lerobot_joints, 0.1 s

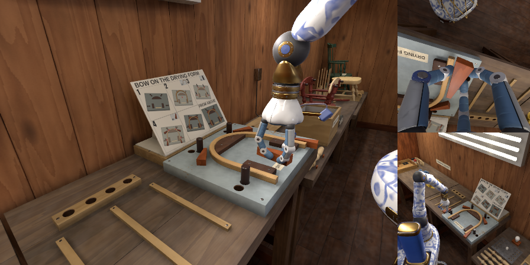R joints -4 18 -35 127 22 38 -77, 384 -154 146, 6 3 -100, 87 48 7, 25, tips 0 -29 146, 14 9 145, -14 8 144. Torso joints 574. Base. Camera 647 295 414, -13 -92 -37, -98 17 -6
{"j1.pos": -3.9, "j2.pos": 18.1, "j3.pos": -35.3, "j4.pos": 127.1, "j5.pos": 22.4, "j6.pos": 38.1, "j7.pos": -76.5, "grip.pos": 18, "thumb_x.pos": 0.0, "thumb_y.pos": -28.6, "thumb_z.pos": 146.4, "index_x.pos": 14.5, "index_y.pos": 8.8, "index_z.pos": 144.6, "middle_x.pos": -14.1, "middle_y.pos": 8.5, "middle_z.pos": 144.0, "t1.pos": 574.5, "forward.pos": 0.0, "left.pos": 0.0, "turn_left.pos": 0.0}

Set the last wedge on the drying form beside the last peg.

{"j1.pos": -4.4, "j2.pos": 19.6, "j3.pos": -35.3, "j4.pos": 126.6, "j5.pos": 22.2, "j6.pos": 37.9, "j7.pos": -75.3, "grip.pos": 7, "thumb_x.pos": 0.0, "thumb_y.pos": -15.4, "thumb_z.pos": 141.4, "index_x.pos": 14.4, "index_y.pos": 0.1, "index_z.pos": 142.7, "middle_x.pos": -12.8, "middle_y.pos": 0.9, "middle_z.pos": 141.4, "t1.pos": 574.4, "forward.pos": -0.1, "left.pos": 0.0, "turn_left.pos": 0.0}
